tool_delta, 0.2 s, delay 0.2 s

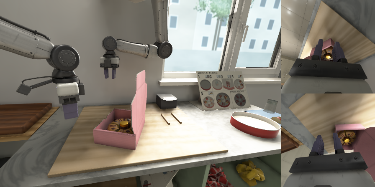R -170 128 738, 0 100 0, 100 0 -6, 30. L -225 191 390, 0 100 0, -54 1 84, 30. Base. Camera 378, 1 29 96, 100 -3 0

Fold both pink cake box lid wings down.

R494616505497499508500 L425414476502499449500 B500500500
